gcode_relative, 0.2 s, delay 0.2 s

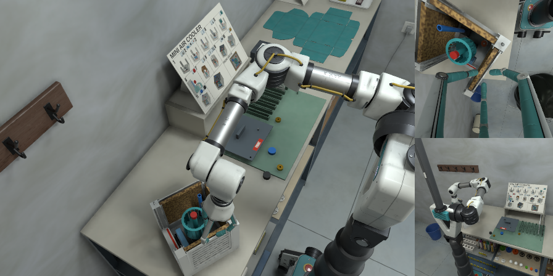R 407 246 229, 15 15 -98, -86 52 -5, 32, tips 0 -23 199, 19 11 199, -19 11 199. Base. Camera 148 586 1217, 36 -52 -78, -87 -49 -7

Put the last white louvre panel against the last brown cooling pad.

G91 G1 X9.3 Y-48.3 Z-0.5 A-1.3 B-0.3 C6.3 S33.1
